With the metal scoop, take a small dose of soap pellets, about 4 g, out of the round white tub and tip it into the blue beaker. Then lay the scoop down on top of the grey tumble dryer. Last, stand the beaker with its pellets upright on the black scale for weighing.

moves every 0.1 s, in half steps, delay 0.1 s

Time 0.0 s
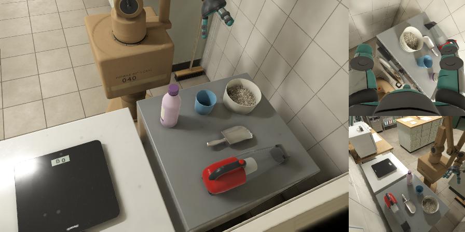C556 R566652465553563443434489426133t500420620i570540620m430540620e465549482

hold
R500504500e500504500
R500516500e500518500
R500534500e500534500
R500548500e507544501
R500556500e515546504
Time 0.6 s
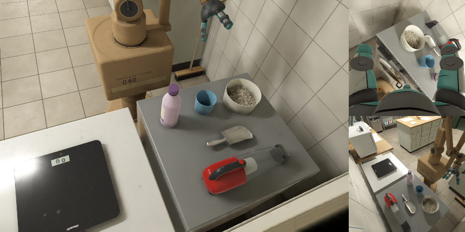C556 R566659465553563443434489426133t500420620i570540620m430540620e467555482

R500550500e510544502
R500544500e500542500
R498540501e497542499
R500540500e496542500
R500532500e486542498
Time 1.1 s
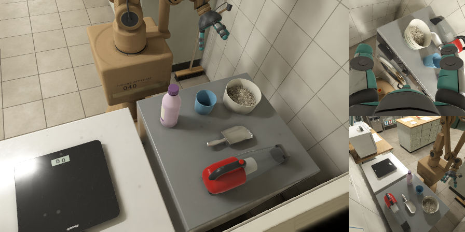C556 R566671465553563443434489426133t500420620i570540620m430540620e468567482

R500518500e480532496
hold
hold
hold
hold
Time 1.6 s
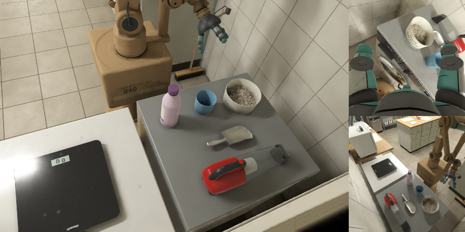C556 R566673465553563443434489426133t500420620i570540620m430540620e465571482

R499500494498494505500t500501500
R498500487495488509500t500504500i496498500m504498500
R498500477494482514500t500507500i493496500m507496500
R497502470493476521500t500510500i491495500m509495500
R498502468490472525500t500511499i491495499m509495499
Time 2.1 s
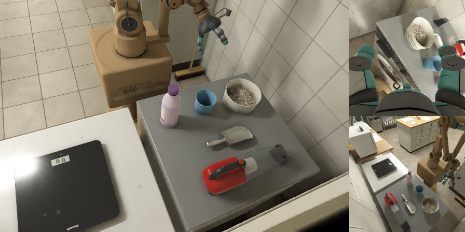C556 R566674461553566447445479419124t500427620i563536620m437536620e462571481

R498500468490472525500t500511499i491495499m509495499
R497500466490472525500t500511499i491495499m509495499
R497500466489472523500t500511500i491495500m509495500
R498502468489472523500t500511500i490494500m510494500
R498502468490472525500t500511500i490494500m510494500
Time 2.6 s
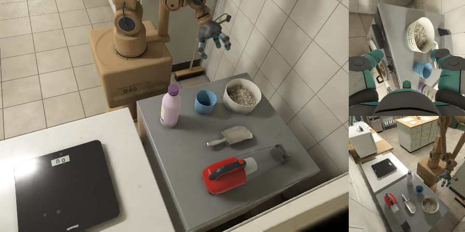C556 R565674453551573453471464412096t500442619i551529620m449529620e458571482

R497500466490472525500t500511500i490494500m510494500
R499500465490472525500t500512500i490494500m510494500
R499500467490472525500t500512500i490494500m510494500
R499500467490472525500t500510500i490494500m510494500
R498500468490472525500t500505499i492495498m508495498
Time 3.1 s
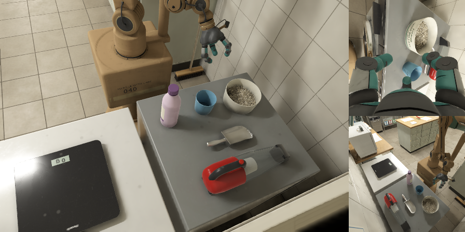C556 R565674444544580460507452412060t500461619i536521620m464521620e459571484

R497502466490472525500t500500501i499500500m501500500
R498502468490472525500t500502500i499499500m501499500
R498502468490472525500t500504498i494497498m506497498
R498500468490472525500t500513495i484491493m516491493
R499500465490472525500t500500501i499500501m501500501
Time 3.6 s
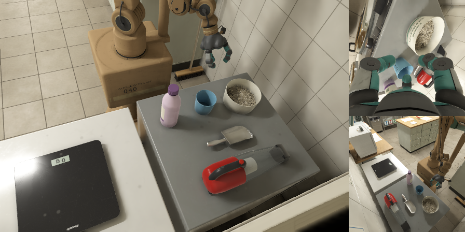C556 R564675435535586463540450423043t500467618i527516617m472516617e464571483

R499500465490472525500t500503500i497498499m503498499
R498502468490472525500t500494502i507504503m493504503
R498502468490472525500t500496501
R499500467490472525500
R499500465489472523500
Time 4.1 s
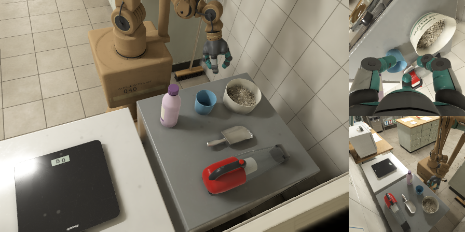C556 R564675426525589463569457442049t500465619i530517619m470517619e470571481

R498502468489472523500
R498502468489472523500
R499500467491470522500
R499500465491468522500
R497500466492468520500
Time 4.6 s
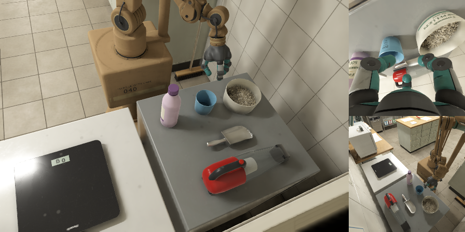C556 R563676417517590460589469467051t500464619i531518619m469518619e475571478

R497502466492468520500
R497502466494468519500
R499500465494466516500
R497500466494466516500
R496500464494466516500
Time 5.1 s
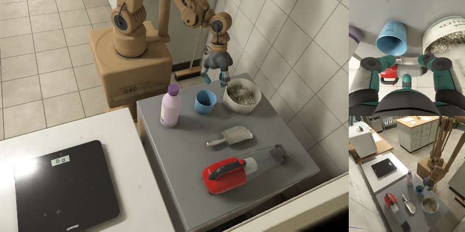C556 R562676408514591460599483498051t500464619i531518619m469518619e479572475

R499502465496464515500
R499502465498464514500
R497500466500464513500
R497500466502464513500
R497500466501464511500
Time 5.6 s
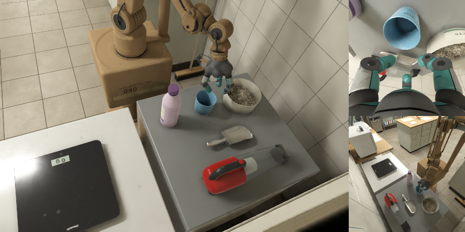C556 R562677399515592464595496531051t500464619i531518619m469518619e481572471

R499502465501462511500
R497502466501462511500
R497500466503464510500
R497500466503464510500
R497500466503462510500
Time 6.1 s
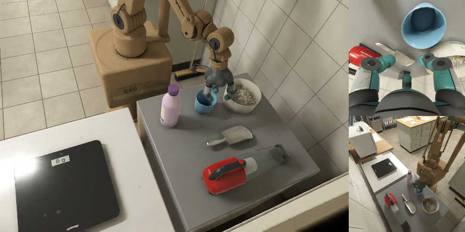C556 R561677390518594472579504561051t500464619i531518619m469518619e484574466

R497502466501462511500
R499502467502462513500
R499500467503464512500
R499500465503464510500
R497500466503462510500
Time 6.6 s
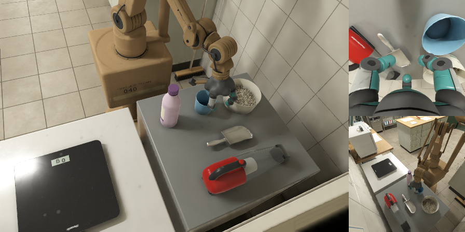C556 R561678381516597480554508584051t500464619i531518619m469518619e488576460

R497502466501462511500
R497502466501464511500
R497502466503464510500
R497500466503462510500
R499500465503462510500
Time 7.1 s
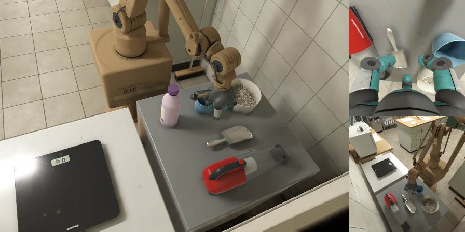C556 R560678373514598486524510596051t500464619i531518619m469518619e491578454

R498500468503464510500
R497502466501464511500
R497502466501462511500
R499502465503462512500
R499502467503464512500
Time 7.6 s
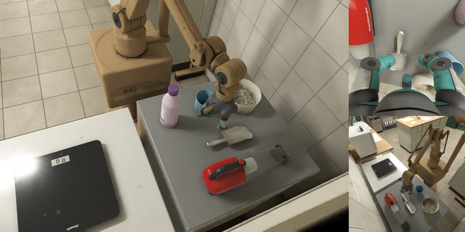C556 R559679363507600493486508599051t500464619i531518619m469518619e495584445

R498516468503466510500
R499534470502468508500
R500560478501478506500
R501576488
R500568496
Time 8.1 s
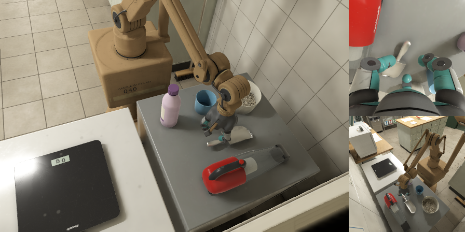C556 R559690356502600496463505593051t500464619i531518619m469518619e501591436

R499548498
R500524500
R500508500
R500500500
hold
hold
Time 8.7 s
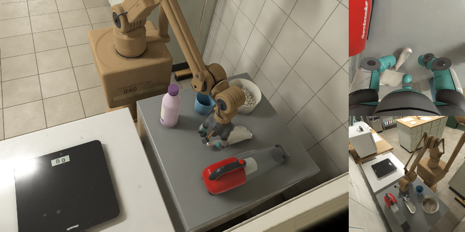C556 R559697356502600495464505593051t500464619i531518619m469518619e503594433

R500502500
R501506502500498500500
R501510502
R501510502
R500510500
R502510499
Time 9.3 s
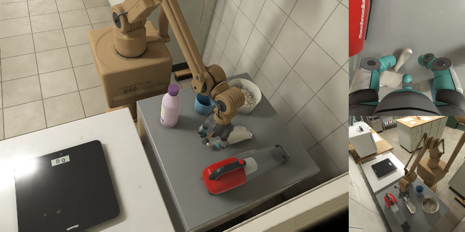C556 R560699356502600495463505593051t500464619i531518619m469518619e503594433

R503512501500498500500
R501510502
R501510502
R500510500
R502512499
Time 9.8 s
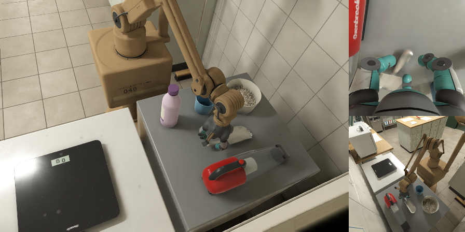C556 R560702356502600495462505592051t500464619i531518619m469518619e505596431

R500512500
R501510502
R500510500
R500510500
R500512500
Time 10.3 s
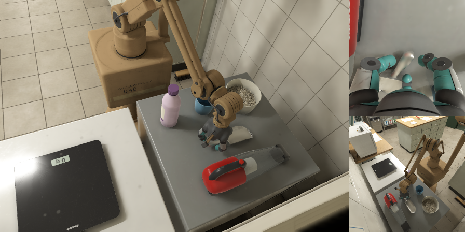C556 R560705356502600495462505592051t500464619i531518619m469518619e505597430

R500510500
R500510500
R499510498
R500512500
R500512500
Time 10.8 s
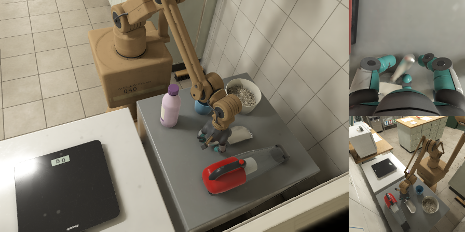C556 R560708356502600495462505592051t500464619i531518619m469518619e506599429

R500510500
R500508500
R500508500
R500508500
R500500500m500500501
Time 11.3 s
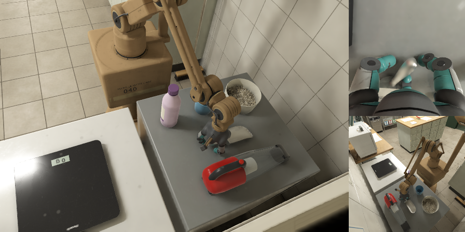C556 R560710356502600495462505592051t500464619i531518619m469518619e507600428

Ri500500501
hold
hold
hold
hold
